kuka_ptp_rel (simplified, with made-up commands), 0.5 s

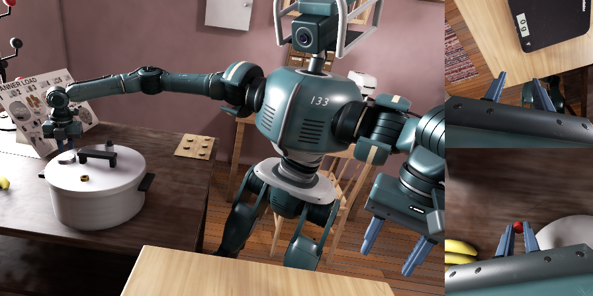R joints 79 70 -93 45 97 -78 104, 428 -658 84, -1 0 -100, -77 64 1, 18. L joints 118 65 -101 112 -74 99 -132, 396 298 286, 0 0 -100, 0 -100 0, 48. Torso joints 401. Base. Camera 811 239 588, -75 -49 -44, -59 80 12

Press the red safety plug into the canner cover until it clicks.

R: PTP_REL {A1 13.63, A2 -6.92, A3 -1.71, A4 1.41, A5 -3.99, A6 -11.17, A7 -15.32}
R: GRIP(9.7)
